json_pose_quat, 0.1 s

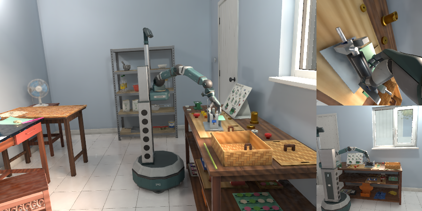R 464 -617 112, -38 -42 -83, 92 -4 -40, 32, tips 15 23 125, 24 71 126, 6 70 125. Base. Camera 108 -2320 543, -3 98 -20, 100 2 -5
{"arm": {"position": [0.464, -0.617, 0.112], "rotation": [0.006, 0.657, 0.695, -0.294], "gripper": 0.032, "thumb": [0.015, 0.023, 0.125], "index": [0.024, 0.071, 0.126], "middle": [0.006, 0.070, 0.125]}, "base": [0.000, 0.000, 0.000]}

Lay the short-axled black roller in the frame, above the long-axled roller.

{"arm": {"gripper": 0.047, "thumb": [0.015, 0.012, 0.125], "index": [0.024, 0.081, 0.126], "middle": [0.006, 0.080, 0.125]}}
